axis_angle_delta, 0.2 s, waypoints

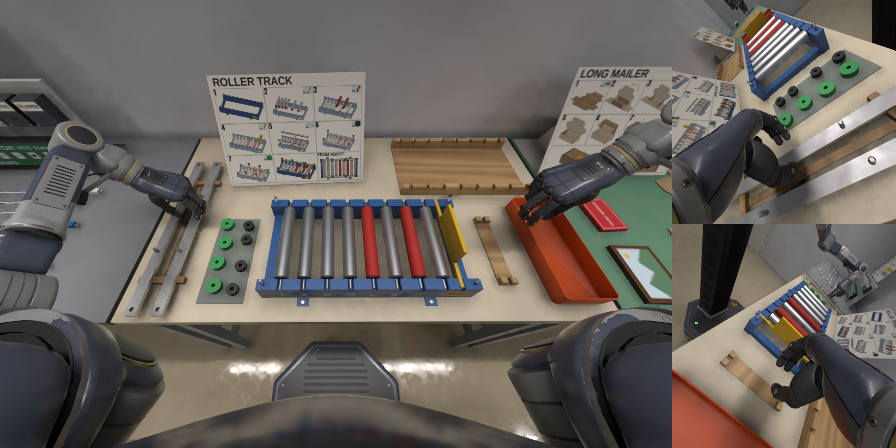R 396 -433 152, 0 0 -100, -18 98 0, 26, tips 15 26 125, 24 67 125, 6 68 125, -10 41 66, -21 40 59. L 473 395 56, 0 0 -100, -1 100 0, 36, tips 15 -22 124, 24 -72 125, 6 -72 125, -10 -40 67, -21 -39 59. Base. Head 0 56. Camera 104 0 560, 56 0 -83, 0 -100 0

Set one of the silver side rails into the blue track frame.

right position: 0.0 0.0 0.0; thumb: 0.0 0.0 0.0; ring: 0.0 0.0 0.0; little: -0.1 0.0 -0.1
left position: 0.0 0.2 -2.7; gripper: 3.6; thumb: 0.0 0.0 0.0; index: 0.0 0.0 0.0; middle: 0.0 0.0 0.0; ring: 0.0 0.0 0.0; little: 0.1 0.0 0.1
base: 0.0 0.1 0.0
head: 1.0 -0.2
